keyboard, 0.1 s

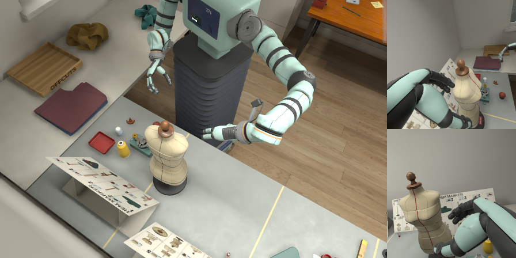R -92 861 737, 54 56 -63, -76 0 -66, 50, tips 13 8 105, 17 71 105, 3 70 105. L 100 742 455, -9 86 49, 98 0 19, 60, tips 13 -3 105, 20 -76 106, 5 -75 105. Base. Camera 1263, 3 85 53, 100 -3 0

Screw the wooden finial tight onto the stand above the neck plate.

esc
